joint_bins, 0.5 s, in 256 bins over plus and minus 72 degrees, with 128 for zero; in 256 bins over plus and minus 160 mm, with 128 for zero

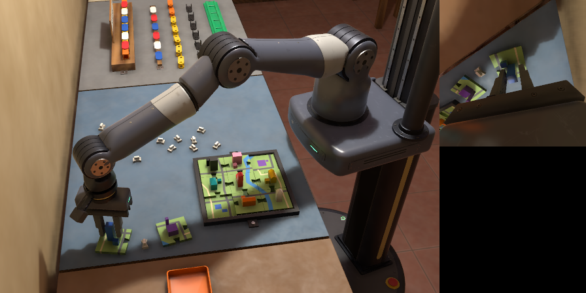R joints -10 81 26 0 73 -54, 719 121 883, 0 1 -100, 90 -44 0, 28. Torso joints 589. Base. Camera 753 916 1768, -27 -71 -64, -93 36 -1

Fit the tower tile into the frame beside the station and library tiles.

128 129 128 128 127 128 65 128 128 128 128
